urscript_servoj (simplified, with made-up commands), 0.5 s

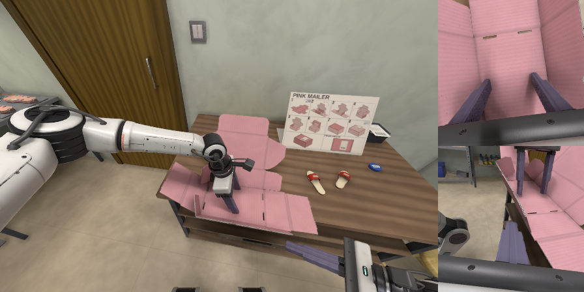R joints 55 96 -121 127 28 25 -172, 262 -207 706, 45 79 -42, 87 -50 0, 0. L joints 89 12 -110 91 -83 54 -25, 416 -63 697, -5 -31 -95, -99 17 0, 82. Torso joints 231. Base. Head 0 43. Camera 151 1 1206, 73 0 -68, 0 -100 0
right: servoj([0.9624, 1.6677, -2.1185, 2.2103, 0.4850, 0.4418, -3.0002])
right: rq_move(255)
left: servoj([1.5552, 0.2143, -1.9136, 1.5851, -1.4522, 0.9341, -0.4311])
left: rq_move(92)
set_torso([0.231])
set_base([0.000, 0.000, 0.0000])
set_head([0.0007, 0.7496])

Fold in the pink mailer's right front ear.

right: servoj([1.1058, 1.6285, -2.2406, 2.2196, 0.5388, 0.3921, -3.0316])
left: servoj([1.5330, 0.2067, -1.9311, 1.5674, -1.4667, 0.9154, -0.4369])
set_torso([0.229])
set_base([0.000, 0.000, -0.0004])
